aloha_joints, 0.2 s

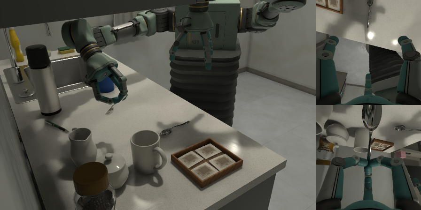R joints 81 40 -60 70 -104 87 56, 669 -201 166, 33 63 -70, -63 70 33, 1, tips 0 -11 132, 8 6 133, -5 2 130. L joints 113 11 -87 90 -109 120 -50, 452 -11 228, 0 0 -100, 0 -100 0, 142, tips 0 82 147, 71 -41 147, -71 -41 147. Torso joints 364. Camera 1312 51 505, -86 -20 -47, -21 98 -3
[1.967, 0.193, -1.514, 1.569, -1.898, 2.098, -0.874, 1.00, 0.000, 0.082, 0.147, 0.071, -0.041, 0.147, -0.071, -0.041, 0.147, 1.416, 0.706, -1.046, 1.229, -1.822, 1.511, 0.980, 0.01, 0.000, -0.011, 0.132, 0.008, 0.006, 0.133, -0.005, 0.002, 0.130, 0.364]

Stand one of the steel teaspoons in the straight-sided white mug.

[1.967, 0.193, -1.514, 1.569, -1.898, 2.098, -0.874, 1.00, 0.000, 0.082, 0.147, 0.071, -0.041, 0.147, -0.071, -0.041, 0.147, 1.422, 0.547, -0.962, 1.067, -1.780, 1.388, 0.972, 0.00, 0.000, -0.007, 0.129, 0.005, 0.002, 0.130, -0.003, 0.001, 0.129, 0.364]
